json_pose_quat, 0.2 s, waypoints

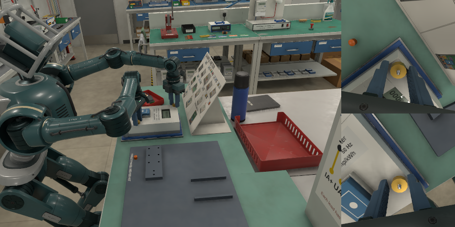R 421 -1 90, 0 0 -100, -53 -85 0, 31. L 615 116 91, 1 0 -100, 54 -84 0, 31. Base. Camera 418 -1020 710, 13 85 -51, 98 -18 -5
{"right": {"position": [0.421, -0.001, 0.090], "rotation": [0.002, -0.960, 0.278, -0.001], "gripper": 0.031}, "left": {"position": [0.615, 0.116, 0.091], "rotation": [0.001, -0.959, -0.284, -0.003], "gripper": 0.031}, "base": [0.000, 0.000, 0.000]}

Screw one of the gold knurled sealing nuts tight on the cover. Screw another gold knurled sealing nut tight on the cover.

{"right": {"position": [0.421, -0.001, 0.091], "rotation": [0.002, -0.999, 0.037, 0.000]}, "left": {"position": [0.615, 0.116, 0.092], "rotation": [-0.002, -0.863, -0.505, -0.006]}}
